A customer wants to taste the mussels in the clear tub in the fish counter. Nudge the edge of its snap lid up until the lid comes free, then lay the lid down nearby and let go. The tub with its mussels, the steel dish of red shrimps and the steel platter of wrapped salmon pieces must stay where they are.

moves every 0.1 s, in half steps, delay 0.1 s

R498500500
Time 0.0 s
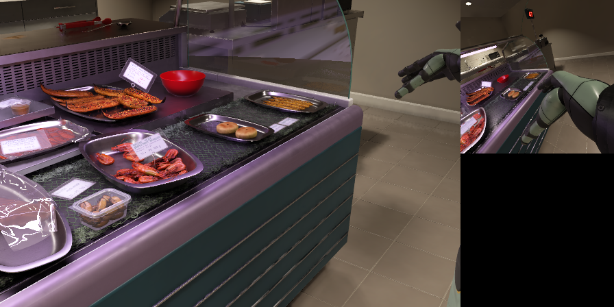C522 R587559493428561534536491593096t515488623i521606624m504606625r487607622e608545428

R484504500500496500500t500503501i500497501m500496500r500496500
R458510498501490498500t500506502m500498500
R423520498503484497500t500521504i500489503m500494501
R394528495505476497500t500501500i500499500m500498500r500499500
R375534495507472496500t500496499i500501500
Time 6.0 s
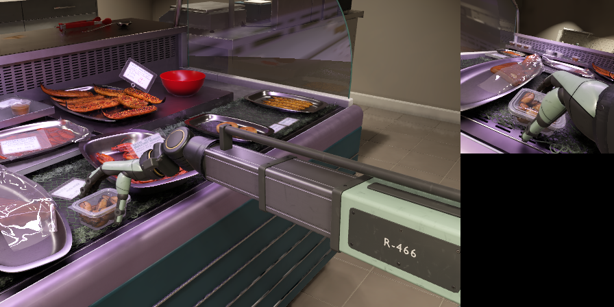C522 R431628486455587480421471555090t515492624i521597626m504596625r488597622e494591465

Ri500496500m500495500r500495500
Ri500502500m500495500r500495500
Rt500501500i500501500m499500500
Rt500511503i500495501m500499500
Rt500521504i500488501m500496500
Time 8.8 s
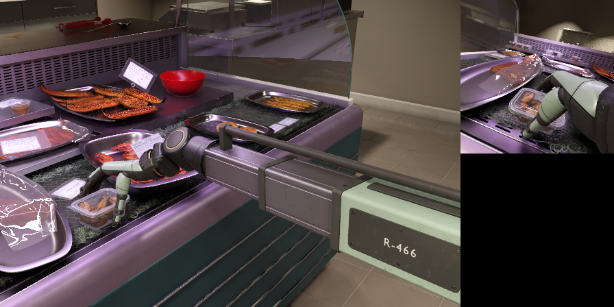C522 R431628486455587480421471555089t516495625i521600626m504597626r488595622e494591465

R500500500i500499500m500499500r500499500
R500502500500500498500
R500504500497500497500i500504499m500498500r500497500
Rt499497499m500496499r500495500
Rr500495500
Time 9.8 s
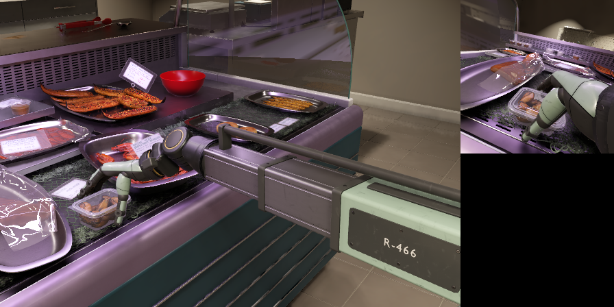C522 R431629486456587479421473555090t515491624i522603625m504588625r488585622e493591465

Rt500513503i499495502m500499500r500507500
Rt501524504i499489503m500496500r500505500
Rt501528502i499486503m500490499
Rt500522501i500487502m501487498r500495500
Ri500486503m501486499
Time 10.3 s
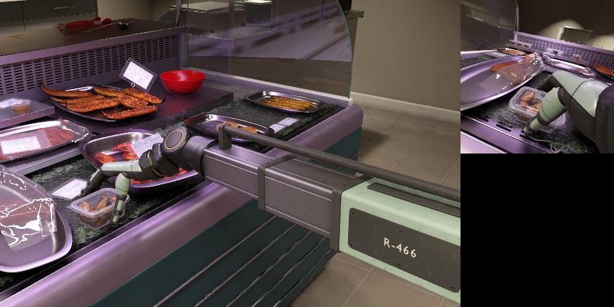C522 R431629486456587479421473555076t516504626i521599626m503591625r488591622e493591465

Rt498516501
Rm501487499r500500501
hold
hold
Ri499488502m501488498r500496500
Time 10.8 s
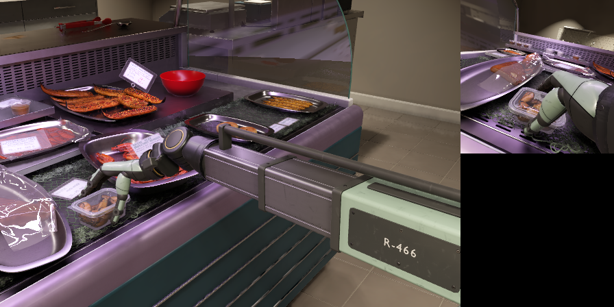C522 R431628486455587479421473555078t515501626i522598626m504589626r487589622e494591465

hold
hold
R500502498r500499500
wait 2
Rt500529500i498483503m501486498r500498500
Rt500531500i498481503m501485498
Rr501497500
Rt500529499m501484497
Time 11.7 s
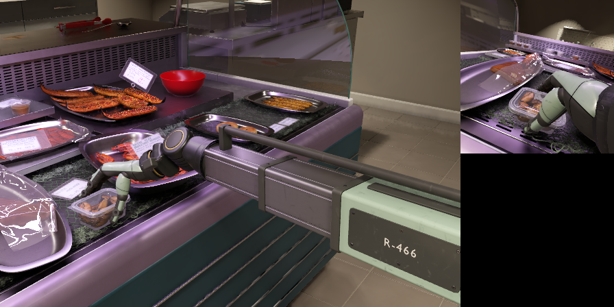C522 R431629485455587479421473555075t515503626i521598627m503589626r487590622e494592465

hold
hold
hold
Rt499521500i499486502m501488498r500498500
Rt500507501i500495501m500496500r500499500
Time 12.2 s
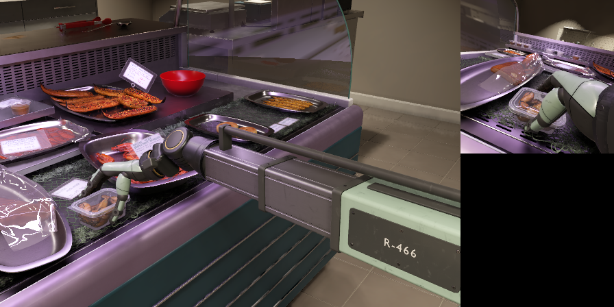C522 R431629485455587479421473555074t515505626i521598626m503589626r488590622e494592465

Rt500499500i500501500m500501500r500501500
hold
Ri500501500r500501500
Rt500501501m500501500r500501500
Rt500499501m500502500r500503500
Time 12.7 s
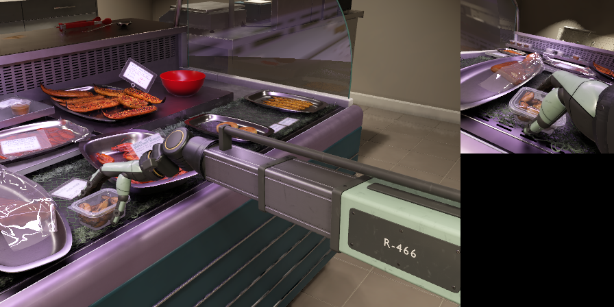C522 R431629485456587479421473555080t515501626i521601626m503592626r488591622e494592465

Rm500503500r500504500
Rr500504500
Ri499497501r500501500
Rt500503501
R500498502502500501500t500504501
R500496502t500494498i500501499m501500499
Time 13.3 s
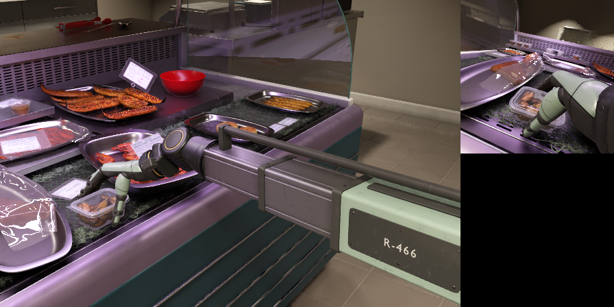C522 R431629485455587480421473555086t515498626i521602626m503595626r488595622e494592465

Rt500495499
R500498500500500502500t500511502i500494502m501497500
Rt500531503i500488503m500493500
Rt502541501i499483503m500490500
Rt502534499i499481503m500487499r500495500
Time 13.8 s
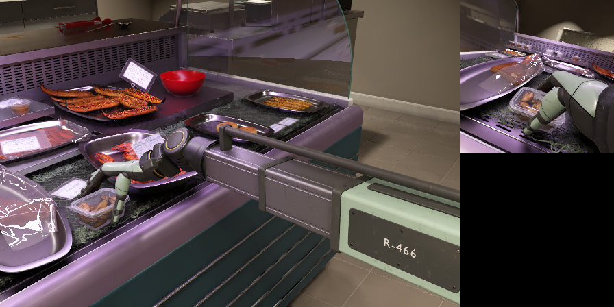C522 R431628485454587480422471555076t516507627i521601626m503596626r487596622e494592465

Rt501528499i499479503m501485499r500493500
Ri499478503
Rt499524499r501493500
hold
hold
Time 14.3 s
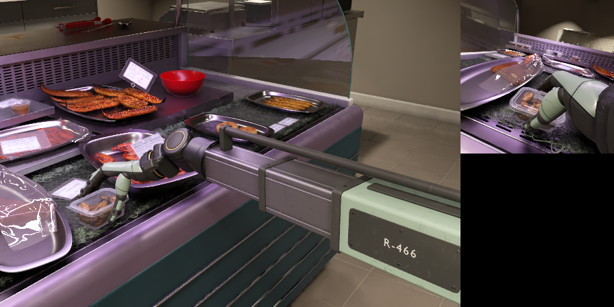C522 R431628485454587480422471555074t516508627i521600626m503595626r487594621e494592465

Rm501485498r500496501
Rt499514500i499488502m500492499r500498500
Rt500501500i500499500m500499500r500499500
Rt500500501i500501500m500501500r500501500
hold
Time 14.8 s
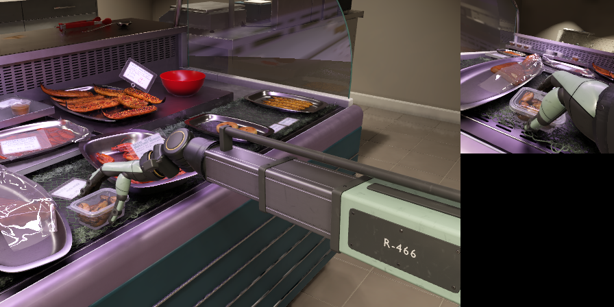C522 R431629485454587480422471555082t516503627i521602625m503597626r487595622e494592465

Rt500502500i500501500m500501500r500501500
Rt500503500r500501500
Rt500502500i501500500m500501500r500502500
Ri501500500m500502500
Ri499500500
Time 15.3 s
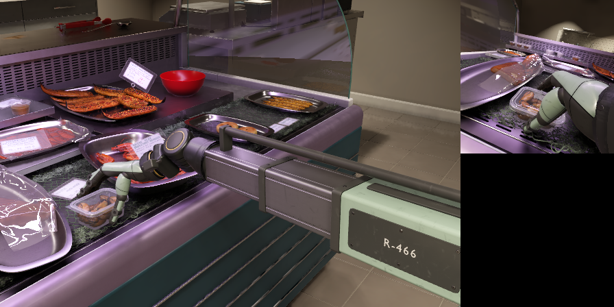C522 R431629485454587480422471555082t516503627i522603625m503599626r487598622e494592465

Ri499500500
Rm501500500
Rm500499500
Rt500502500r500499500
Rt500495499m500504500r500504500
Rt499489497i500501499m500507500r500507500
Rt499485496i500502500r500507500
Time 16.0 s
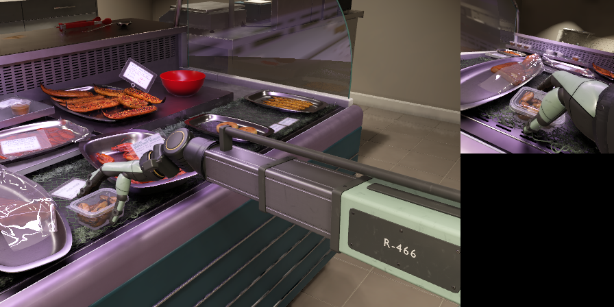C522 R431628485454587480422471555092t516497625i521603625m503604626r487603622e494592465

Rt499489497i500503499r500505500
Rt500494499m501501500
hold
hold
hold
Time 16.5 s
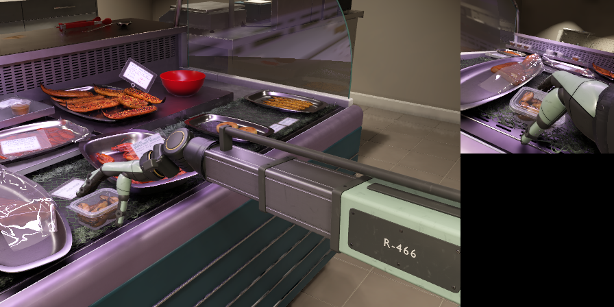C522 R431628485454587480422472555096t515488623i521606624m504606626r487607622e494592465

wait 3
R495500503493498506500i500499500r501498500
R489500507486496510500t500507502i500495502m500498500r501497500
Rt500501500i500499500m500499499r500499500
R493500506491498506500t500503501i500496501m500499500r500499500
Rt499499500i500499500m500498500r500499500
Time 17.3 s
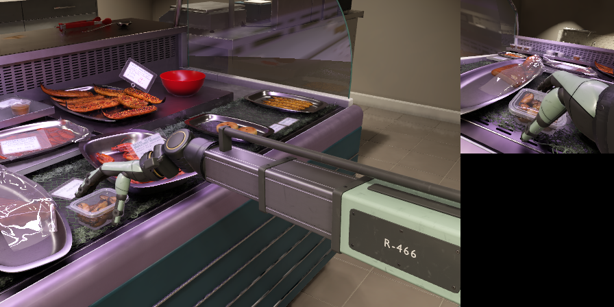C522 R430628486452584474422472555096t516491624i521603625m504605625r488605622e494593468

Ri500500501
hold
hold
Rt500504500i500496500m500497500r500497500
Rt500506501i500498500m500495500r500495500
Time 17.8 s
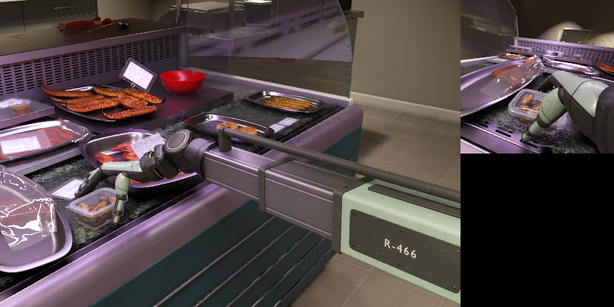C522 R430628486451583474422471556096t515491624i521601626m504603625r488603622e494594468

Rt500506500r500495500
Rt500501500i500507498m500495500r500495500
Rt500499500i500507498m500495500r500495500
Rm500495500r500495500
Rm500495500r500495500
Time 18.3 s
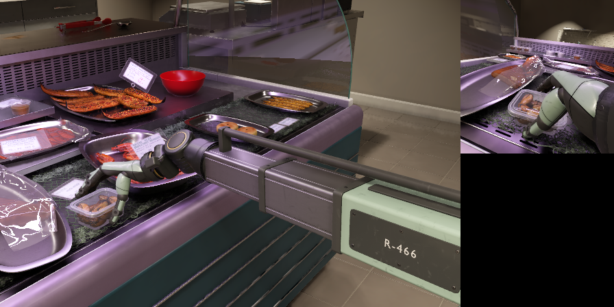C522 R430628486451583474422471556089t515495624i521603625m504594625r488594622e494594468

Rm500495500r500495500
Rm500495500r500495500
Rm500495500r500495500
Rt500507501i500497501m500499500r500502500
Rt500522502i500489503m500495499
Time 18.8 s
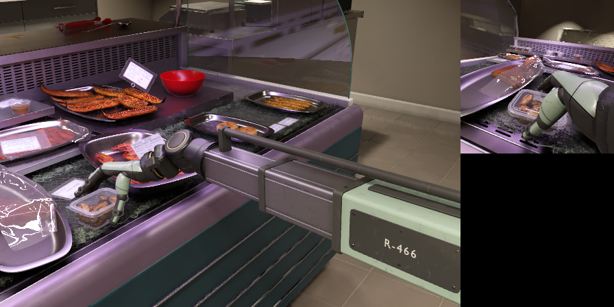C522 R430628486451583474422471556087t515494624i521603625m504589626r488587622e494594468

Rt501536500i500481504m500491499
Rt501535498i500481503m500487498
Rt501531497i499480502m500482497r500493500
hold
Rr500492500
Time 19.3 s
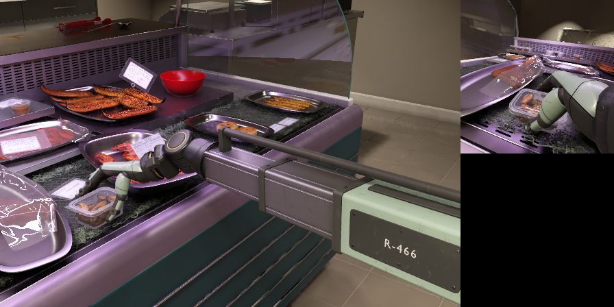C522 R430629486451583474422471556072t515506626i521597627m503590625r488590621e494594468

Rm502484498r500498500
Rr500501500
hold
Rt500523499i499487502m501488499
Rt500508500i500495501m500496500r500499500
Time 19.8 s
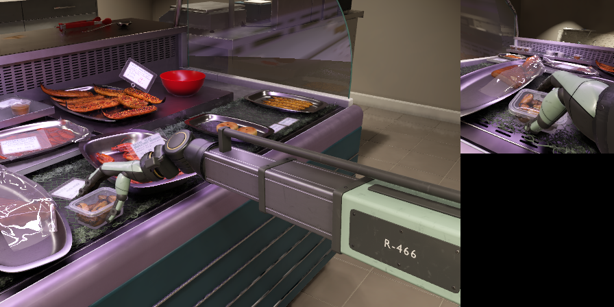C522 R430629486451583474422471556072t516506625i521596627m504589625r488590621e494594468

Rt500499500i500499500m499500500
Ri500499500r500499500
Rt500500501i500501500m500500499r500501500
Rt500500501m501500500
Rt500499501i500502500m501502500r500504500
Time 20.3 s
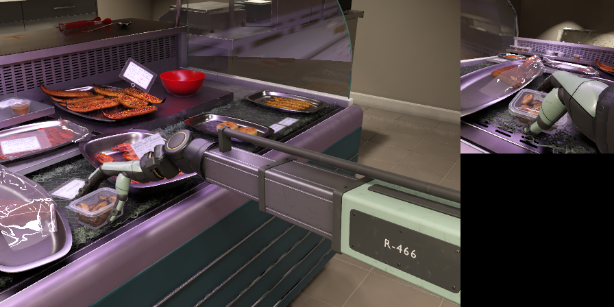C522 R430629486451583474422471556078t515501625i521598626m503591625r487590621e494594468

Rt500495500i500503499m501507500r500508500
Rt500493499i500506498m501511499r500510500
Rt500493498i500507497m501510499
Rt500495499i500507498m500504500
Rt500498499i500504498m500499500
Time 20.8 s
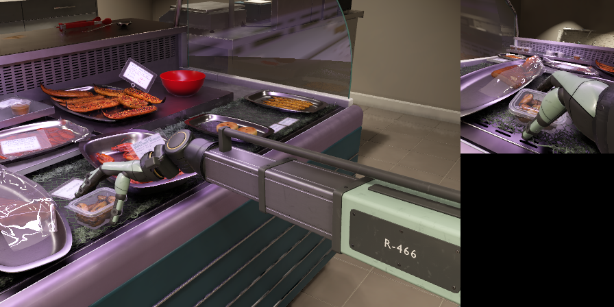C522 R430628486451583474422471556095t515493624i521602625m504603625r487601621e494594468

Rt500501500i500502499
hold
Ri500499500
Ri500498501
Ri500498501
R500498500504500501500t500501500i500495501m500498500r500498500
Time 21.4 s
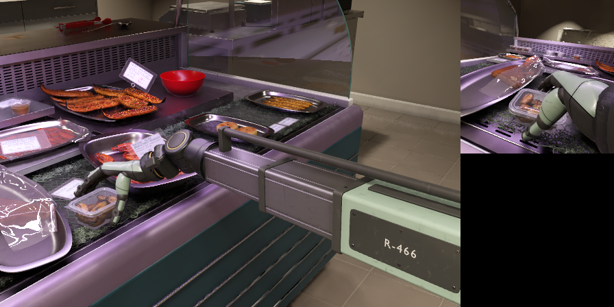C522 R430628486451583474422471556094t515493624i521604625m504601625r487601621e494594468

R500496500513502503500
R498496499520504505500
R498494499525504508500
R498494499522504507500
hold
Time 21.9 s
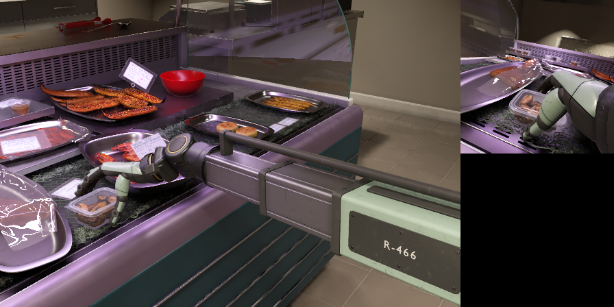C522 R429628486447584486425461553090t515494624i521600625m504599625r487600621e495595464

hold
hold
R500500502t500504500i500496500m500496500r500496500
Rt500506500i500494500m500494500r500494500
Rt500506500i500495500m500494500r500494500
Rt500506500i500495500m500494500r500494500
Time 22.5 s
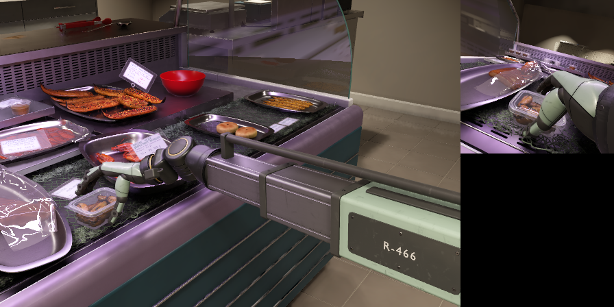C522 R429628487447584488425460552079t515500624i521594625m504594625r487594621e495595463

Rt500506500i500494500m500495500r500494500
Rt500501500i500499500m500500501r500494500
Rt500512501i500495501m500498501r500498500
Rt500528499i500487501m500493500r500497500
Rt501541495i499479500m500488499r500495500
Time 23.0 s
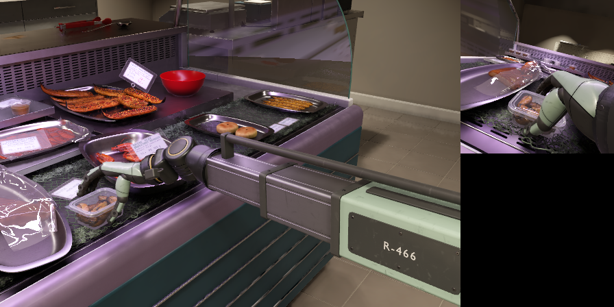C522 R429628487447584488425460552075t516502624i521592625m504592626r487590621e495595463

Rt501540494i499478499r501494500
Ri499477499m500487498r501493500
hold
Rm501486498
hold
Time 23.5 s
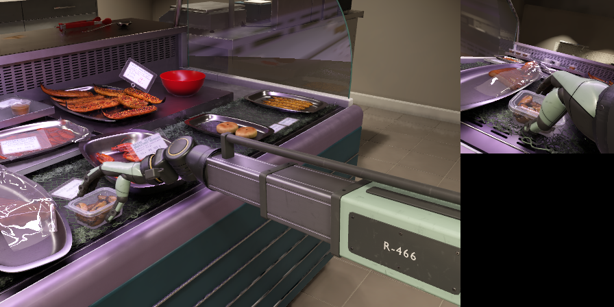C522 R429627487446583487425460552072t517504625i521590626m503592626r487591621e495595463

hold
Rt499520499i500489500m501493499r500496500
Rt499500500i499500500m499500500r500500501
Rt500499500i500501500m500501500r500501500
hold
Rt500501500i500501500m500501500r500501499
Rt500500501m500501500r500502500
Rt500496500i500505500m500505500r500505500
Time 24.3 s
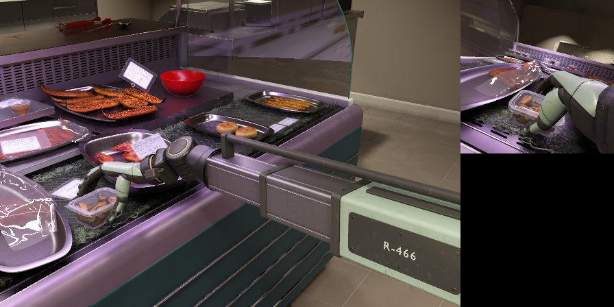C522 R429628487446583488425460552077t517502624i521592625m503594626r487593621e495595463

Rt499491500i500509500m500508500r501508500
Rt499493500i500509500m501506500r501505500
Rt499497500i500502500m501502500
R498496499501502494500i500497500m501498499
R496492499500502482500t499501500
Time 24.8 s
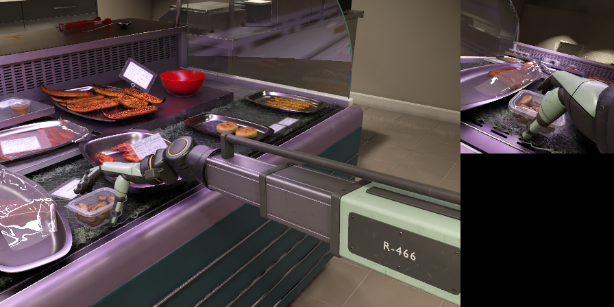C522 R429628487447584488425460552092t516494625i521601626m504601626r488600621e495595463

R495488497497504470500m500498500
R496486499497506462500
R496486501496508458500
R494484501496508458500
R494484501496508458500
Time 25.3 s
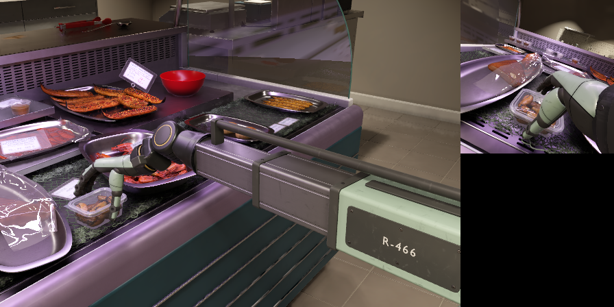C522 R429626486466593487420478555089t515494625i521599625m504599626r488599621e486584462

R496486501498508457500
R496488499497506464500
R498492500
hold
hold
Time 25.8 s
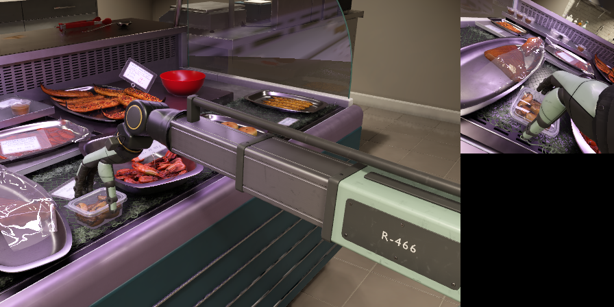C522 R429624486489598486420499559089t515494625i521599625m504599626r488599621e477576463

Rt500502500i500496500m500497500r500496500
Rt500505500i500495500m500496500r500494500
Rt500508500i500495500m500496500r500494500
Rt500503500i500501500m500495500r500495500
Rt500497500i500501500m500495500r500499500
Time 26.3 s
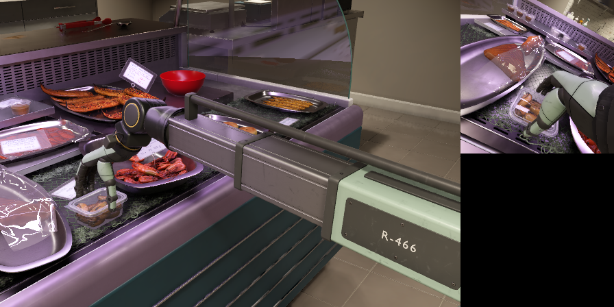C522 R429624486489598486419500559082t515498625i521594625m504595626r488594621e477576463

Rt500502500i500497500m500500499r500499500
Rt500509501i500494501m500501500r500499500
Rt500515501i500492501m500501500r500497501
R500498500502500501500m500497500
R502496500506500507500
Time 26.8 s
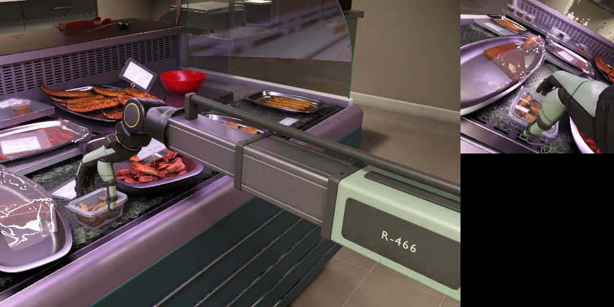C522 R429624486489598486419499559080t515499625i521593626m504595625r488594622e477576463

R503492497512500514500r500498500
R505488497515500521500
R505486497515500521500
hold
R502494500
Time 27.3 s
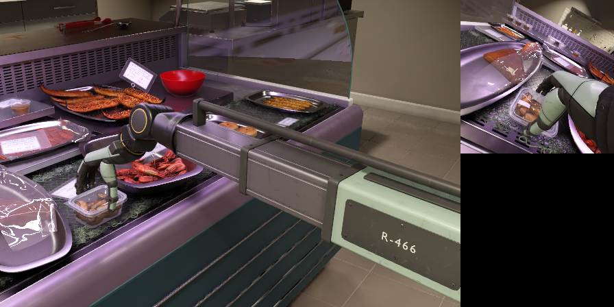C522 R430622486479598494420486559080t515499625i521593626m504594625r487594622e483578458

hold
hold
hold
R499502502494500491500
R497506503487500482500
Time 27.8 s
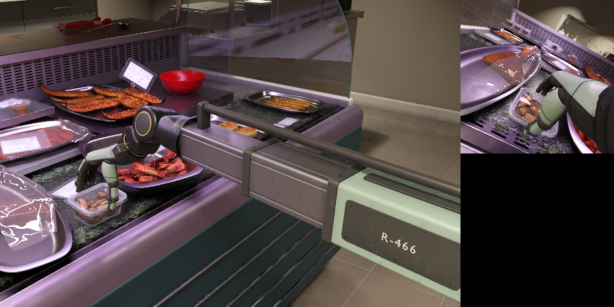C522 R430622486479598494420487559080t515499625i521593626m504594625r487594622e483578458

R495508503485500479500
R495508503485500481500t500509501i500495500m500498500
Rt500503500i500498500m500499500r500499500
R499502502494500493500t500499500i500501500m500501500r500501500
R500500500
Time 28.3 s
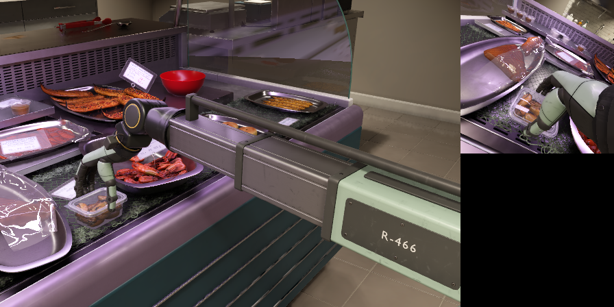C522 R429624486489598486419499559082t515498624i521594625m504594625r487594622e477576463

Ri500501500m500501500r500501500
Rt500499500i500501500m500502500r500502500
Rt500497500i500503500m500503500r500503500
Rt500494499i500506500m500507500r500508500
Rt500496500
Ri500503500r500504500
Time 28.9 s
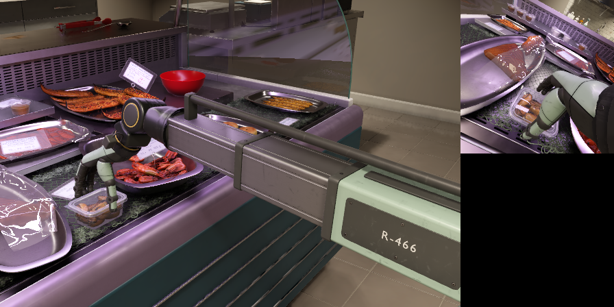C522 R429624486490598486419500559094t515492624i521601625m504601625r487602622e477575463

hold
hold
R500498500498500500500
R500502500489500505500
R498504499476502510500
R498508499467502516500
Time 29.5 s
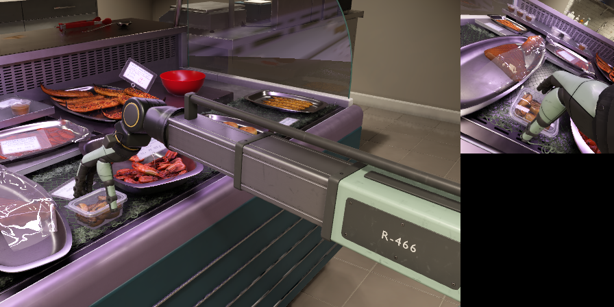C522 R429624486488598483419501559095t515492624i522602625m504602625r487603622e477576464

R497508497463502517500
R497508497463502517500
R497508497465502517500
R498506499474500512500
R500504500485500508500
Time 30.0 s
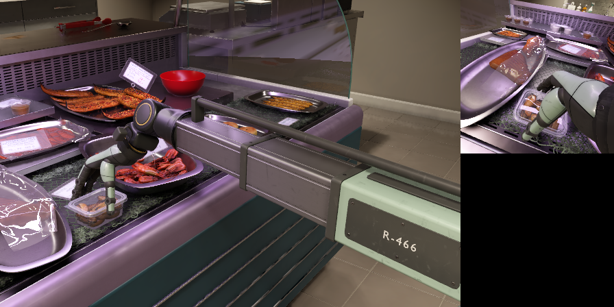C522 R428626484477589460420506560095t515492624i522602625m504602625r487603622e481581473

hold
Rt500502500i499498500m500498500r500499500
Rt500505500i499495500m500495500r500495500
Rt500505500i500495500m500495500
Rt500505500i500496500m500495500r500495500
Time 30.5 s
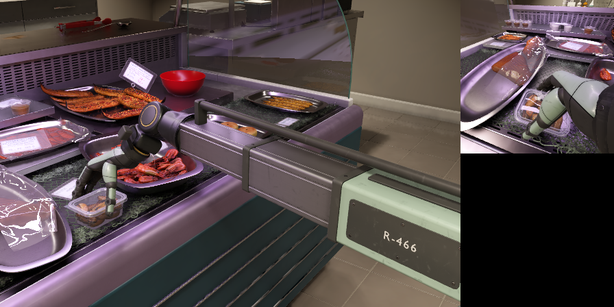C522 R428626484475586456420507559088t515495624i521598626m504599625r487600622e481582474

Rt500505500i500496500m500495500r500495500
Rt500505500i500496500m500495500r500495500
Rt500499500i500501500m500495500r500495500
Rt500499500m500495500r500495500
Rm500495500r500495500
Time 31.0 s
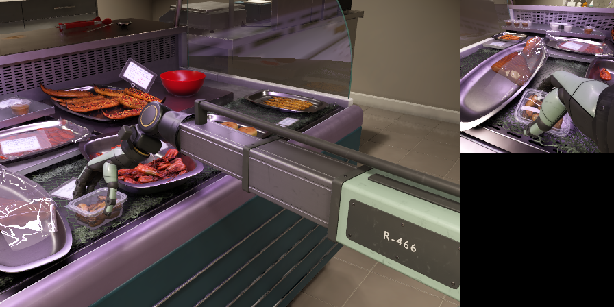C522 R428626484475586456420507559081t515498624i521596625m504591625r487592622e481582474

Rm500495500r500495500
Rm500495500r500495500
Rt500505501i500498500m500499500r500499500
Rt500511501i500495501r500501500
Rt500515501i500494501m500499500r500501500
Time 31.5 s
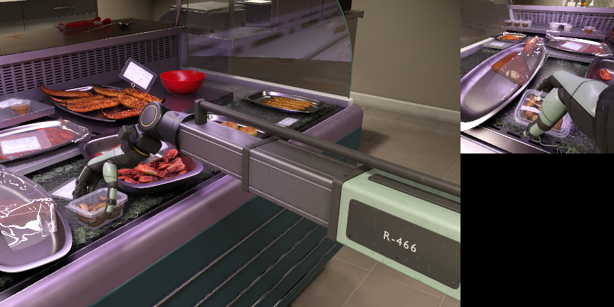C522 R428626484475586456420507559078t515498624i521595626m504588625r487587622e481582474

Rt500513501m500497500r500498500
Rt500511501i500494501m500495500
Ri500493501
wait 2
Rt500521500i500489501m500493499r500496500
Rt501535497i499481500m500490498r500494500
Rt502539496i499479500m500488498
Rt502539495i499478500r501494500
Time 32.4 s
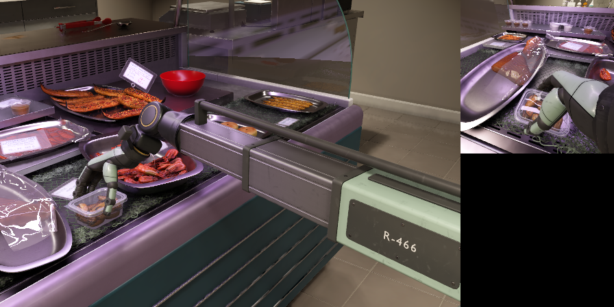C522 R428626484475586456420507559073t515502625i520594626m504586625r487586622e481582474

Rt502539495i500477500r501494500
hold
Rt501538495
hold
Rt500520500i500488501m500494500r500497500
Rt501500500i499500500m500500501r500500501
Rt500499500i500501500m500501500r500501500
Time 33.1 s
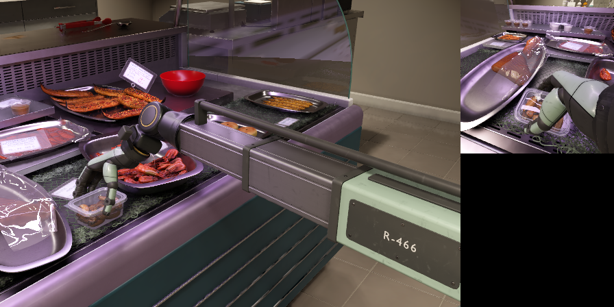C522 R428626484475586456420507559074t515501625i521594626m504587625r487586622e481582474

Ri500501500r500501500
Rt500501500i500501500m500501499r500501500
Rt500501500i500501500r500501500
Rt500497500i500504500m500505500r500505500
Rt499493500i500507499m500511500r500511500
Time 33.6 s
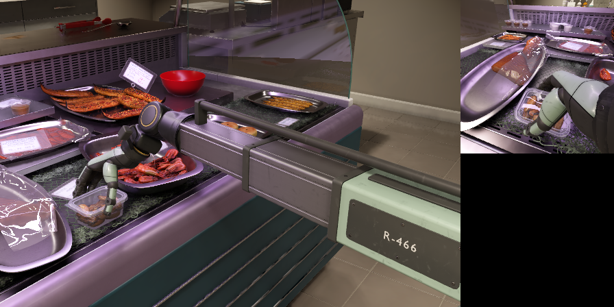C522 R428626484475586456420507559080t516498624i521598626m504590625r487589622e481582474

Rm500511501r500512500
Rt500498500i500502500m500507500
Rt500501500
Ri500498501
R500498500505500497500i500497500
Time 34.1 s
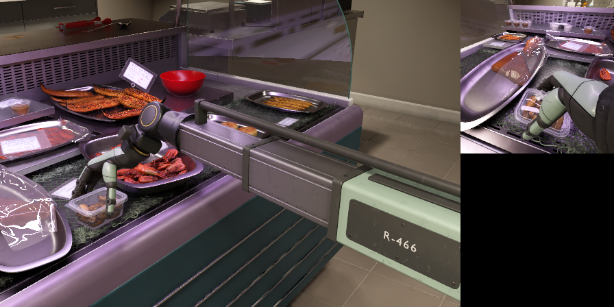C522 R428626484475586456420507559093t515493624i521602625m504600625r487601622e481582474

R500494502517500492500
R501490504528500487500
R503488503535500483500
R503488503537502483500t500502500i500498500m500499500r500498500
R503488503539502482500t500507501i500496501m501498500
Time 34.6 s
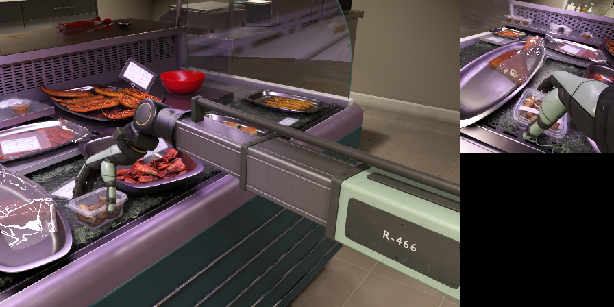C522 R428625485482594470420504560092t515493624i521600625m504600625r487601622e479578468

R503490503531500484500t500502500i500498500m500499500
R500492502520500489500t500499500i501500500m500499500
hold
Ri500501500
Rt500504500i500496500m500496500r500498500
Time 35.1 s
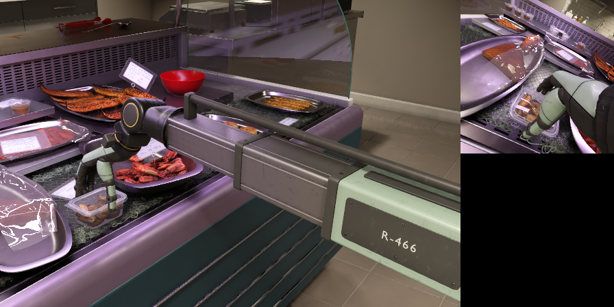C522 R429624486490598486421500561088t515495625i521598625m504599625r487599622e476575462

Ri500495500m500495500r500496500
Rt500504500i500495500m500495500
Rt500499500i500501500m500495500r500496500
Rt500504500i500498500m500499500r500494500
Rt500510501i500495501m500499500
